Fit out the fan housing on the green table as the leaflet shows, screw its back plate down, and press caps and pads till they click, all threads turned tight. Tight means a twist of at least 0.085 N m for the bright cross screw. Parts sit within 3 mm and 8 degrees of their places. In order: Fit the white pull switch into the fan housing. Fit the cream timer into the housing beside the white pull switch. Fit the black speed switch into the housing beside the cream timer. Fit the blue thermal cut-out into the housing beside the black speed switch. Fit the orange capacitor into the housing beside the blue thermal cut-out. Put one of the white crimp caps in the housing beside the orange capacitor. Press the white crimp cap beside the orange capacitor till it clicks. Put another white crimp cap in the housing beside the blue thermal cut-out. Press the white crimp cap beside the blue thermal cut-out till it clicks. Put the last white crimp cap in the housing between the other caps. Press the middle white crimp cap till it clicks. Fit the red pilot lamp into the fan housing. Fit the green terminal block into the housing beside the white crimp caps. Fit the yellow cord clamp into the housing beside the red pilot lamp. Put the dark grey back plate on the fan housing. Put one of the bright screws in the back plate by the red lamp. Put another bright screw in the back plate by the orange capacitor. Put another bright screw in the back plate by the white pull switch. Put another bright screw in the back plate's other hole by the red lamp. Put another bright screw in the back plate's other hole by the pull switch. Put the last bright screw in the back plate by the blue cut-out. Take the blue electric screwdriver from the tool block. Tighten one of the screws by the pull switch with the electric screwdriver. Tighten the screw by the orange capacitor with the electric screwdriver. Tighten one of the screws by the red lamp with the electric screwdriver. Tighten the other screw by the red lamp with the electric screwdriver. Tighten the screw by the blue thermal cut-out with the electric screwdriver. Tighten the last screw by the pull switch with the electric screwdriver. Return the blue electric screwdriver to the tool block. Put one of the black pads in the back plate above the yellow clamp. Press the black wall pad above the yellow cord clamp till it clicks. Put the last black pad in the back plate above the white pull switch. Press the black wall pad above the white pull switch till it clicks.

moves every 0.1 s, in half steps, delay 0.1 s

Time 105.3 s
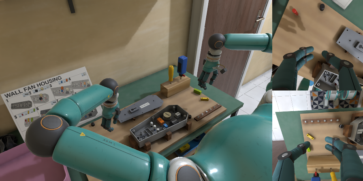C537 R584639438500600500415500447039t500471645i512528647m488528647e657588426 L458652387488599511547496588021t500520646i512482647m488482646e444576312

L420522496505466508500e494508487
L422520496504466506500e494512493
L420524496504466506500e493514495
L420522498506466507500e494512498
L425524495504468506500e495514502
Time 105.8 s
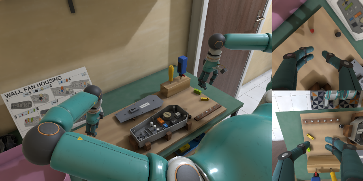C537 R584639438500600500415500447039t500471645i512528647m488528647e657587426 L435658386478597510517494598021t500520646i512482647m488482646e442579309

L431522496504472506500e496512505
L451522499502480505500
L472520500502488505500
L489514500501494503500
hold
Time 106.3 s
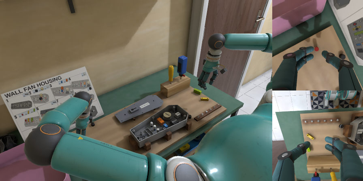C537 R584639438500600500415500447039t500471645i512528647m488528647e657587426 L422664385473596507498492600021t500520646i512482647m488482646e441582311

hold
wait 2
L500510500
L499522497498502499500
L499528497
L500526500
